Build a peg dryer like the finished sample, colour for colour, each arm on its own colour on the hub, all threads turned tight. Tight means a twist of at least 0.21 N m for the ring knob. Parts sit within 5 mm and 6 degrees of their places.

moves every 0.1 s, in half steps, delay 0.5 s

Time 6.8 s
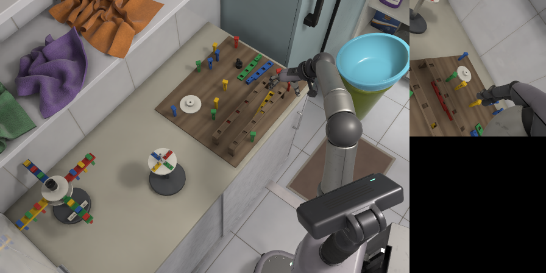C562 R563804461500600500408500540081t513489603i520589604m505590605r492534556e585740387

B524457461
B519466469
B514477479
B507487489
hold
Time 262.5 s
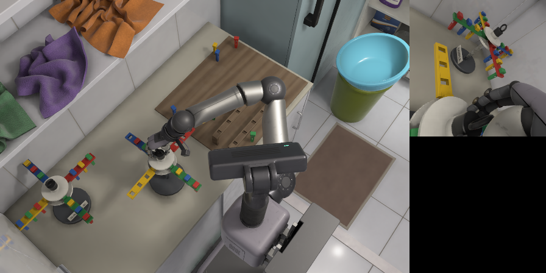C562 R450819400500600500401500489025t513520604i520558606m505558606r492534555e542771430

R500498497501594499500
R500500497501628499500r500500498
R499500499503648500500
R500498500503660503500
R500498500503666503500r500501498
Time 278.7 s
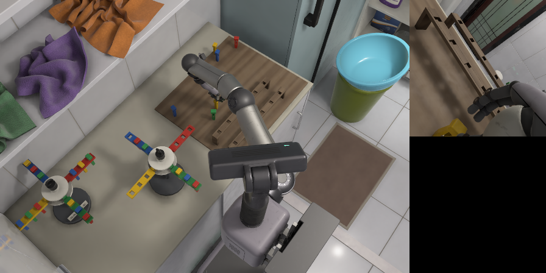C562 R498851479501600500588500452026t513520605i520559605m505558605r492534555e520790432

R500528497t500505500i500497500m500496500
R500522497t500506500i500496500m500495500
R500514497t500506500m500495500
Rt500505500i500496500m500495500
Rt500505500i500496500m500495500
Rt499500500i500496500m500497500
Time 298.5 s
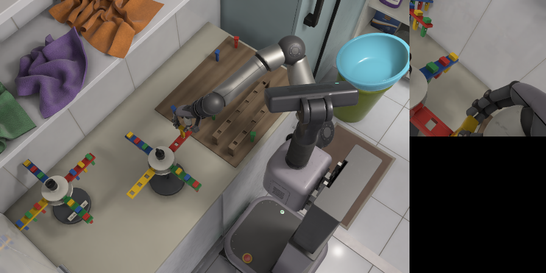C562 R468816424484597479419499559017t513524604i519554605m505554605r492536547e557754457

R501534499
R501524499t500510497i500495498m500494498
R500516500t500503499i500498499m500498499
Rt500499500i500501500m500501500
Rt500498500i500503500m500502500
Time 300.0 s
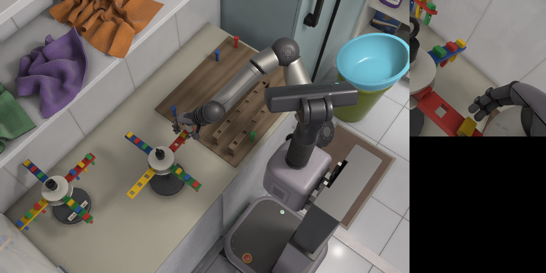C562 R468826424484597479419499559031t512518604i520561605m505561606r492534551e554756457

hold
R502500504
R508506529503510500500
R518514563506522497500
R530522606505538494500
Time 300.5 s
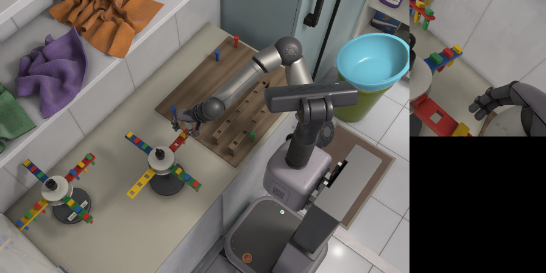C562 R468822424484597479419499559032t512517604i520562605m505562606r492534555e555756457

R540530640507550493500
R545534661507558493500
R548538672508562491500
R548538675507562490500
R548538675507562490500
R548538675505562488500
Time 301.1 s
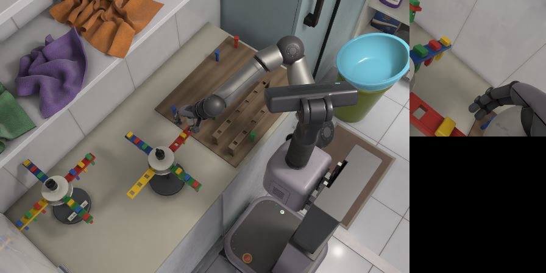C562 R471824434483597483427499568032t512517604i520562605m505562606r492534555e559756459

R548538675505564488500
R550538676504564490500
R550540676502564489500
R548538678502562489500
R548538678501562487500
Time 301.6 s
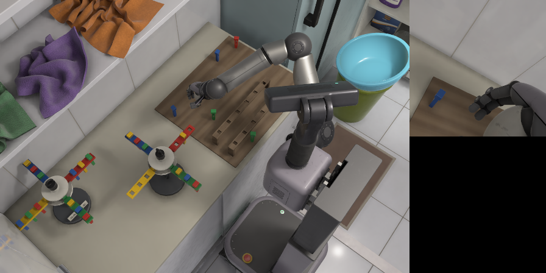C562 R479832468485599494459500591032t512517604i520562605m505562606r492534555e565760465

R547538676501562487500
R547538674500562489500
R544536665500558489500
R539534650500552492500
R530534618500542494500
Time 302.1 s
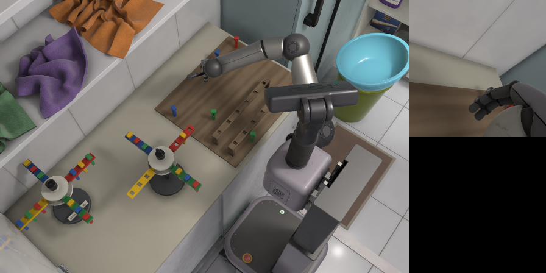C562 R489839502491600500500500600032t512517604i520562605m505562606r492534555e562768469

R522534583500530497500
R513526545500518497500
R508514521
hold
hold
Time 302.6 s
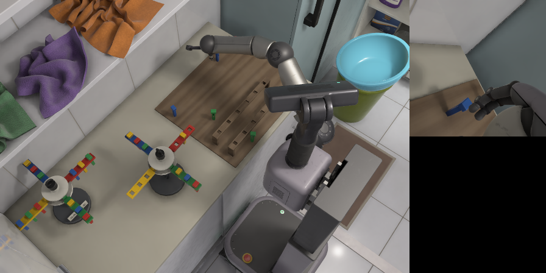C562 R498847535499600501538500592032t512517604i520562605m505562606r492534555e549785471

hold
hold
R500510497501504501500
R500522494501506501500
R500530494
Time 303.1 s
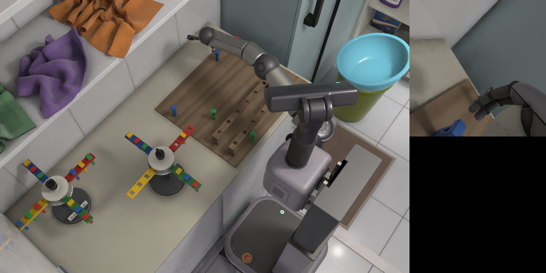C562 R500851543500600500548500588032t512517604i520562605m505562606r492534555e544794470

R501530496500504500500t501504500i500497500m500495499
R501522496i500496500
R500514497t500504500m500495500
Rt500504500i500496500m500496500
Ri500496500m500496500
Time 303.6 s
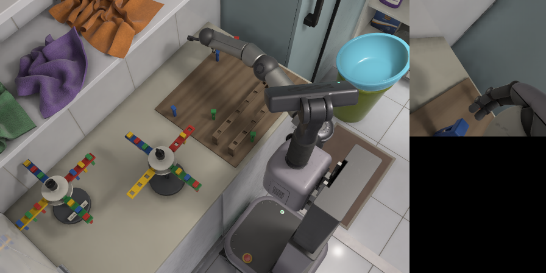C562 R500854543500600501549500587032t512517604i520562605m505562606r492534555e543796470

Rt500503500m500495500
Rt500499500i500496500m500501500
Ri500496500m500501500
Rt500503499i501500500m500498499
R500494494t501510498i500499499m500494498r500500499
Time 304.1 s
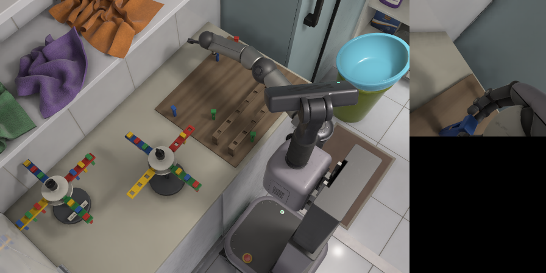C562 R500857543500600500550500586021t513523604i520556605m505555605r492534555e542798470

R495474482500494500500t502515496i499496498m500492497r500500497
R490452461500486500500t501515496i499494498
R478434423500474500500
R468428384501462501500r500500498
R459428353500454500500r500500498
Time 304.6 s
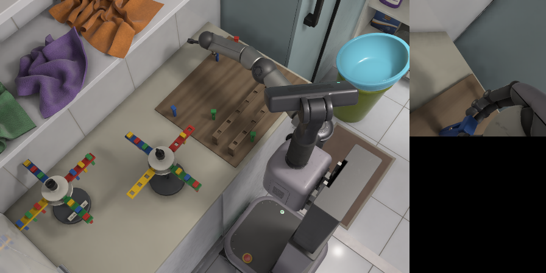C562 R500857543500600500550500586019t513522604i520554605m505554605r492534555e542798470

R455432336499450501500r500500498
R455434331500448500500
R453436329500446500500r500500498
R453436329500446500500
R451436329499446499500
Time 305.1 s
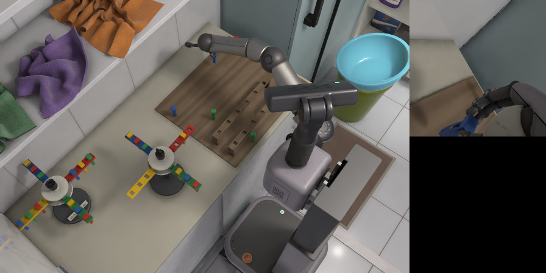C562 R495846529500600501535499594017t513524604i520554605m506554605r492534551e551780471

R451434329499448499500r500501498
R452434331499448499500
R452436331499448499500
R452436331500448500500
R451436332500448500500r500501499
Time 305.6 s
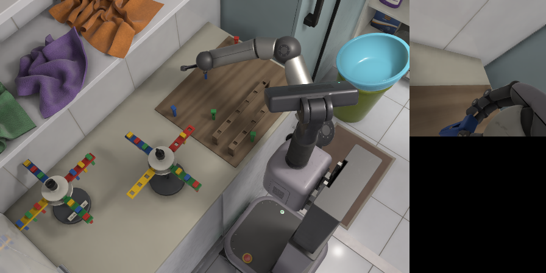C562 R486834497499600501501499600017t513524604i520554605m506554605r492534549e558764465

R451436332500446500500
R452436334500446500500
R452436334500446500500
R452436334500448500500
R452440334500448500500
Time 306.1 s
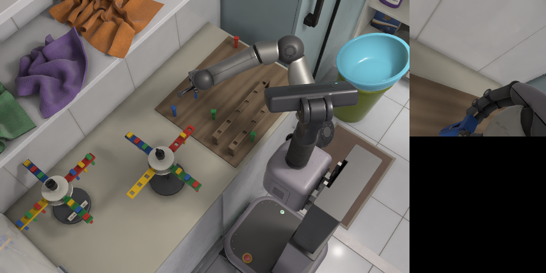C562 R477822465499600501467499594017t513524604i520554605m506554605r492535547e557755457

R455458345499452499500
R462484364497456500500
R472516406497470500500
R485540445499482501500
R493538478
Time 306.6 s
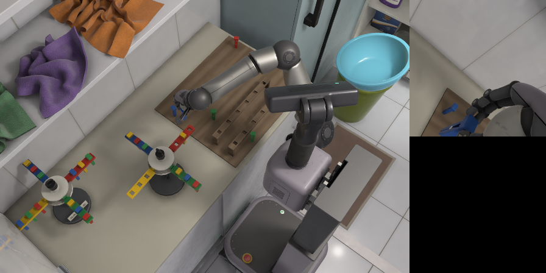C562 R467810434499600501436498577017t513524604i520554605m506554605r492536547e551750447

hold
hold
R501504499
hold
hold
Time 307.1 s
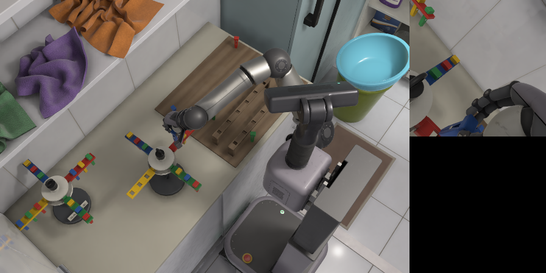C562 R462812416499600500422499563017t513524604i520554605m506554605r492536547e544751441

R500504500499496499500
R500508500500492497500
R500512500
R500516500
hold
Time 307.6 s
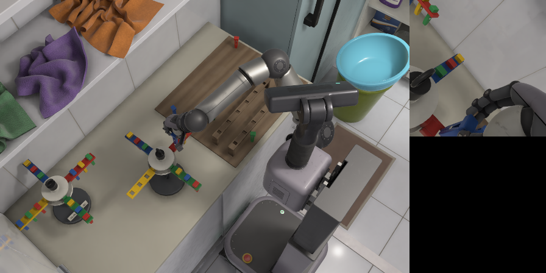C562 R462813416499600500422499562017t513524604i520554605m506554605r492536547e543751442

hold
hold
hold
hold
R500516497
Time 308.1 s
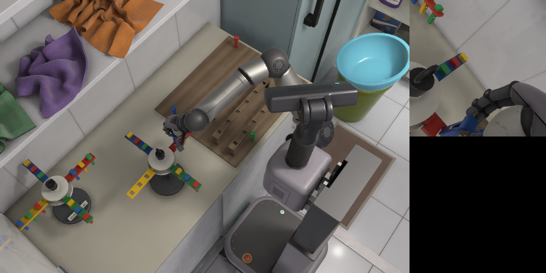C562 R462815416500600500420500560017t513524604i520554605m506554605r492536547e543752443

R500532497
R500546497
R500550500
R500546500
R501542499
R501534499
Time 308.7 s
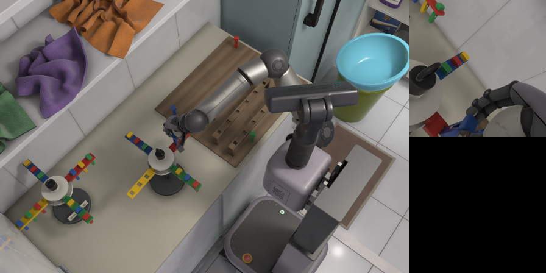C562 R462817416500600500420500560017t513524604i520554605m506554605r492536547e542753443

R500524497t501510498i499496499m499494498
R500516500t500503499i500498499m500498499
Rt500499500i500501500m500501500
Rt500498500i500502500m500502500
R500498497t500497500i500504500m500504500
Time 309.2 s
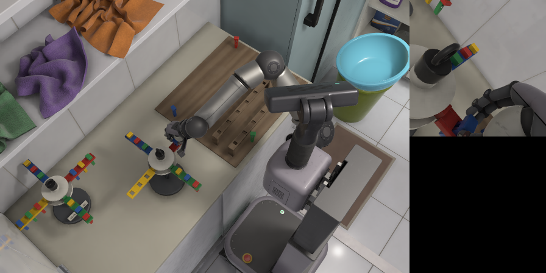C562 R462826416500600500420500560017t513524604i520554605m506554605r492536547e540755443

R500492497t500496500i500505500m500504500
R500484497t500496500m500505500r500499504
R501470499i500503500m500504500
R500460500r500499504
R500466500t500499500r500499505
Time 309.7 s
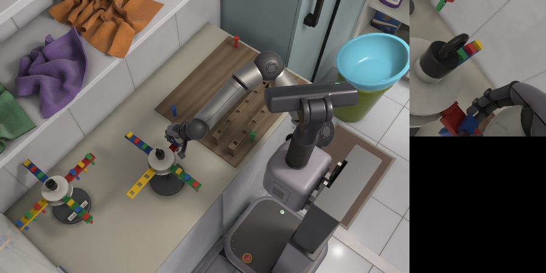C562 R462828416500600500420500560022t513521604i520556605m505556605r492536547e539756443

hold
R501490499r500499504
hold
hold
hold
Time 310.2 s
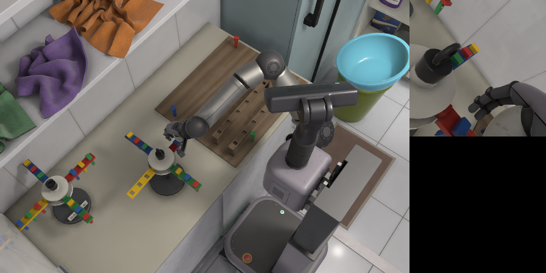C562 R462823416500600500420500560031t513518604i520561605m505562605r492535552e541754443

R507478510500506500500t500503500i500498500m500497500
R518464528500516500500t500504500i500500501m500498500
R542476563500534500500t500502500i500499500m500497500
R568506598500550500500t500503500i500499500
R584534624500562500500t501508498i499495499m500496499r500500498e558488534
R592550636500568500500t500501500i500499500m500499500r500501500
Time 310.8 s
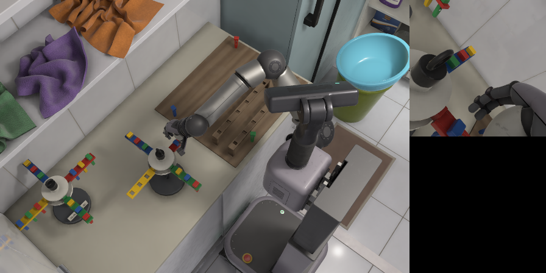C562 R462822416500600500420500560031t513517604i520561605m505562605r492534555e541754443

R595558639500572500500t500498500m500501500r500500501
R596562640501572499500r500500501
R595566639501572499500
R590574632501570499500
R575590607501564499500
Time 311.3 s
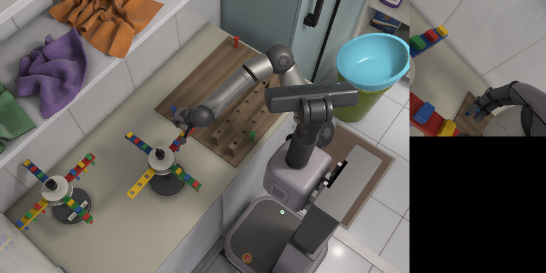C562 R472822431499600500438500579021t513524604i520558605m505557605r492534555e551751448

R556602578501554499500
R533598544501536499500
R515584519501520499500
R506556505
hold
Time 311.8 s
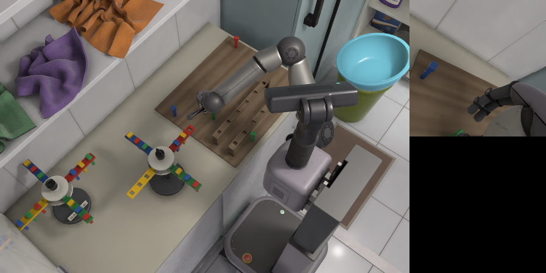C562 R490834458499600500481500598025t513521604i520559605m505559605r492534556e558754456

hold
hold
R500500497
hold
R500502497
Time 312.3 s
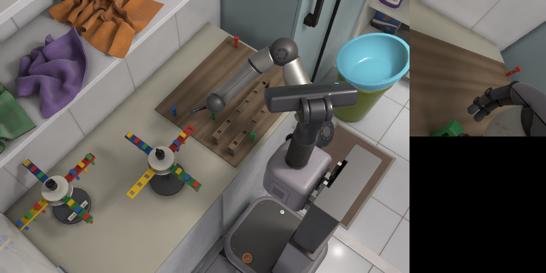C562 R495851466500600500501500600025t513521604i520559605m505559605r492534556e552760459

R500510497
R500518500500498500500
R500526500
R500526500t500503500i500497500m500496500
R500522500t500504500i500496500
Rm500496500
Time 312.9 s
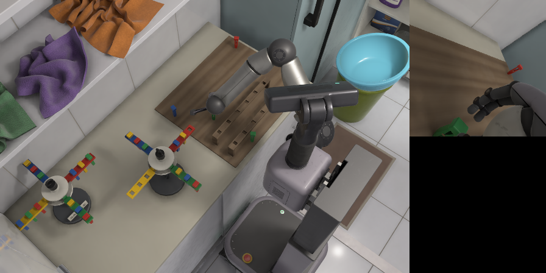C562 R495852466500600500501500600025t513521604i520559605m505559605r492534556e551761459

R500508497t500503500i500496500m500496500
Rt500503500i500496500m500496500
Ri500496500m500496500
Rt500503500i500496500m500495500
Rt500501500i499500500m500499500
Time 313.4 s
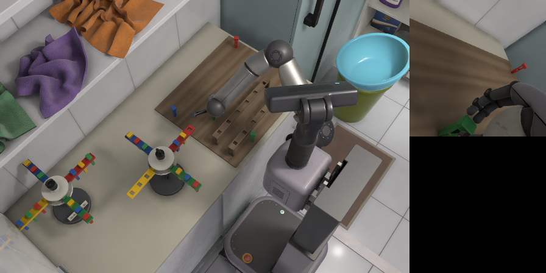C562 R495857466500600500501500600019t513524604i520555605m505555605r492534556e549763460

Rt500507498i499498499m500498499r500500499
R499494499t501512496i499496498m499496497r500500497
R500464497500502500500t501514495i499494498m499495497
R494424492500510500500t501513496m499494497
R480386468500524500500i499493498r500500498
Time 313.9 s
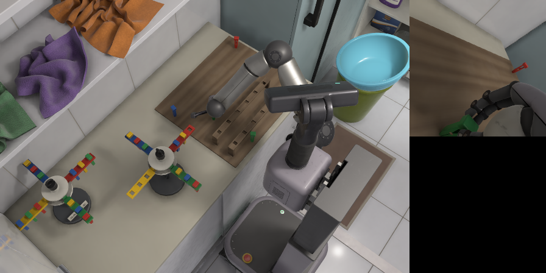C562 R495857466500600500500500600014t513525605i520551605m506551606r492534556e549763460

R464360439500540500500r500500498
R447352410500552500500r500500498
R436350389500558500500
R430354378500560500500r500500498
R430360375499560499500
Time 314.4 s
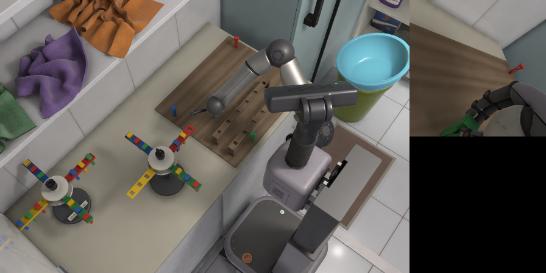C562 R495849465500600500505500600011t513527604i519552605m505551605r492534552e552759458

R431376377499556499500
R436400384499552499500t500512496r500501498
R453456413499538499500
R472506447500524500500
R488528478
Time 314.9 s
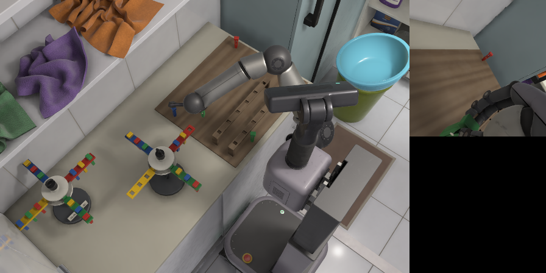C562 R483821447499600501541500591011t513527604i519551605m505551605r492534549e543753442

R497522494r500501499
hold
R501504499
hold
hold
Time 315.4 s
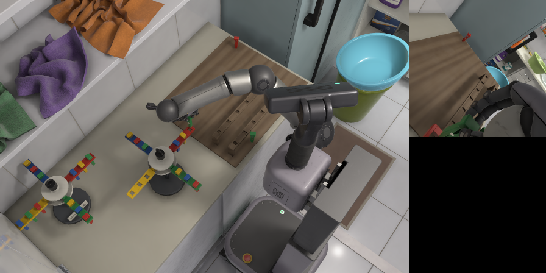C562 R474812431500600500562500579011t512527604i519551605m505551605r492535548e532756430

R500502500500494506500
R500502497502490513500
R500504497
R500506497
R501510499
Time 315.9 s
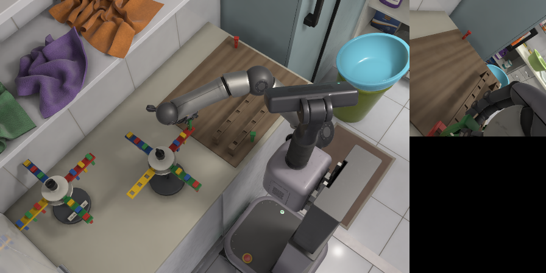C562 R474813431500600500562500578011t512527604i519551605m505551605r492536547e531756430

R500514500
R500512500
hold
hold
hold
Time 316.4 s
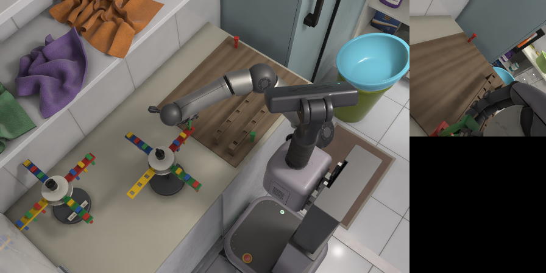C562 R474814431494600501559502581011t512527604i519551605m505551605r492536547e533755431

R499502499
R500496497
R500492497
R500488497
hold
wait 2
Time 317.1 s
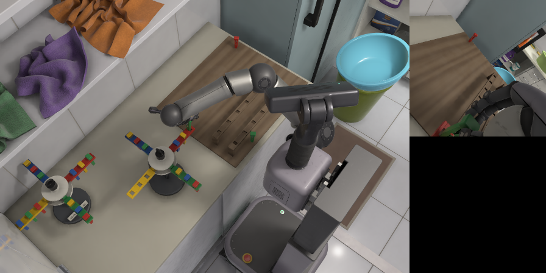C562 R474815431494600501559502581011t512527604i519551605m505551604r492536547e533755431

hold
R500498500
hold
hold
R501500499501500501500
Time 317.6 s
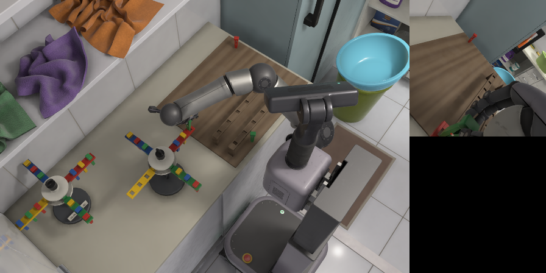C562 R474814431494600501559502581011t512527604i519551605m505551605r492536547e533755431

R501504499
R500510497501498501500
R500514497
hold
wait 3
R500500500
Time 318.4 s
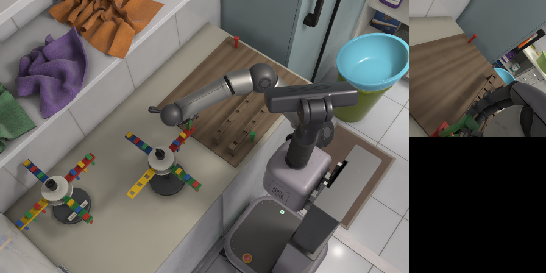C562 R474815431494600502558502581011t512527604i519551605m505551605r492536547e533755431

R500496500
R499490499
R499486499
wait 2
R501496499
hold
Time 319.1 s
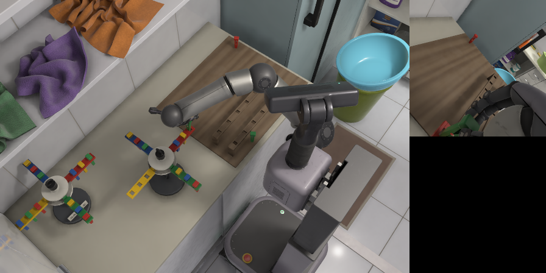C562 R474815431494600502558502582011t512527604i519551605m505551605r492536547e533755431

hold
hold
R503504497501502499500
R501508496
R501514496
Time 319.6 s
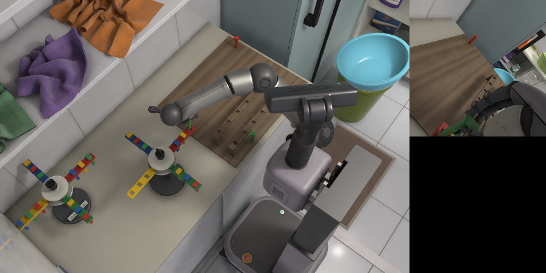C562 R474813431494600502558502581011t512527604i519551605m505551605r492536547e533754431

R500516497
hold
hold
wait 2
R499502499
R499496499
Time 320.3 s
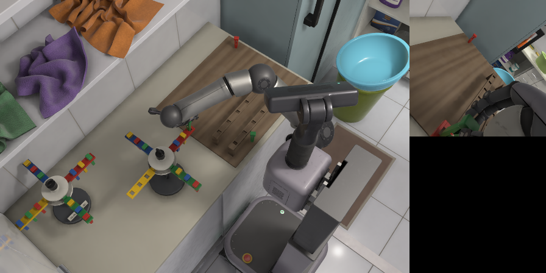C562 R474815431494600502559501581011t512527604i519551605m505551604r492536547e533755430

R499492499
R500488500
R501488499
hold
hold
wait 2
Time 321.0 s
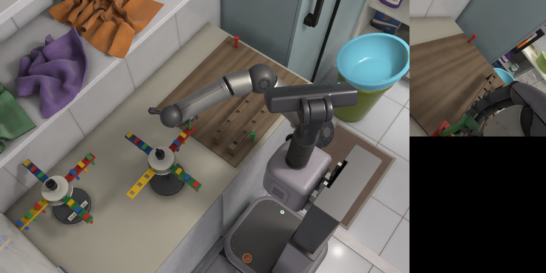C562 R474815431495600502559501581011t512527604i519551605m505551605r492536547e533755430

R501502501501500501500
R500506503500498503500
R500512503
R501514501
R500512500
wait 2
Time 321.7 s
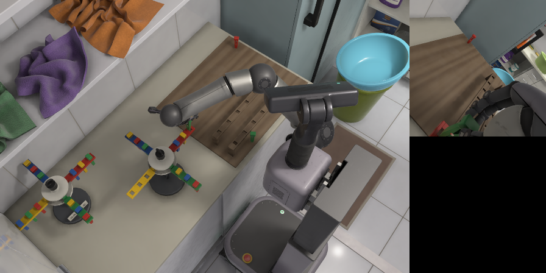C562 R474814431494600502559501581011t512527604i519551605m505551605r492536547e533755430

R501500499
hold
Rt500511497i499493498m501495499
hold
hold
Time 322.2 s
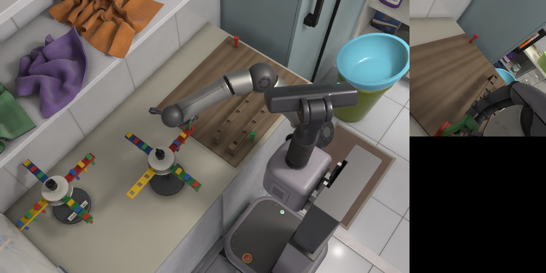C562 R474816431493600502558502581011t512527604i519551605m505551605r492536547e533755431

R501502499
R501506499
R501512499
R500514500
R500516500
R499516499t502512496m499494497
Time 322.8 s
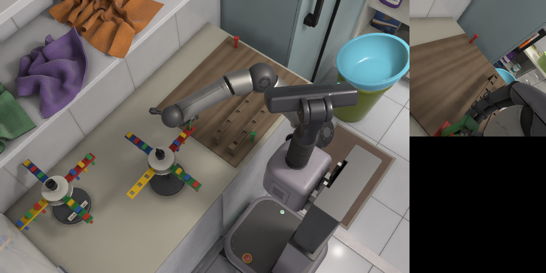C562 R474816431493600502558502582012t511527604i519551605m506551605r492536547e533755431

R499514499
hold
hold
R501500499
hold
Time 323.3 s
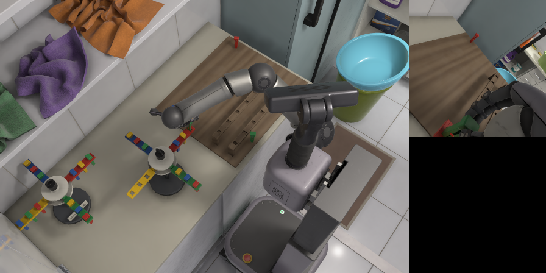C562 R474818431493600502558502582012t511527604i519551605m506551605r492536547e533756431

hold
hold
R501500499
R501504499e498498493
R501518499
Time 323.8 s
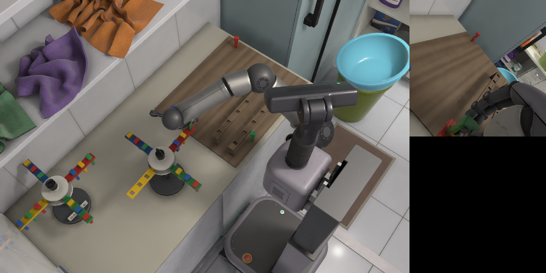C562 R474820431493600502558502581011t512527604i519551605m505551605r492536547e532756432

R501532499
R500540497
R500540500
R500532500
R500524500t502509497i500495498m500496498
R501516499t501503499i500498499m500499499
Rt500499500i500501500m500501500
